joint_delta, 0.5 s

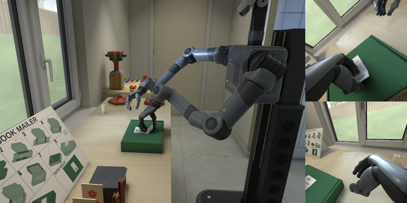R joints 71 66 -114 72 25 31 117, 658 -258 811, -9 67 -74, 99 13 -1, 26, tips 16 25 124, 25 68 124, 6 68 124, -14 68 121. L joints 32 11 -49 94 11 -90 57, 538 -29 772, -20 0 -98, -98 1 20, 29, tips 17 -20 125, 25 -65 123, 6 -67 124, -15 -69 121. Torso joints 598. Base. Camera 467 1025 1242, 5 -96 -29, -100 -6 1

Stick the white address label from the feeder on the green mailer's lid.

R500498499496500502501499t500500500i500500500m500500500r500500500 L501499500497500501500506t499497498i501490502m500496501r500500500 B500500500
